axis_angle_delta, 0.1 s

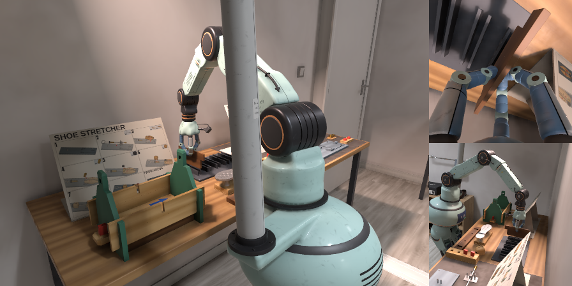R 573 -132 101, 0 0 -100, 0 100 0, 2, tips 0 -13 146, 7 5 144, -4 5 145. Base. Camera -367 546 510, 72 -63 -30, -66 -75 -1

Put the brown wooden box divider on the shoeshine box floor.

position: -0.5 0.3 0.6; gripper: 2.3; thumb: 0.0 2.4 -1.5; index: -2.5 -1.5 -2.1; middle: 2.6 -1.8 -2.5
base: 0.0 0.0 0.0
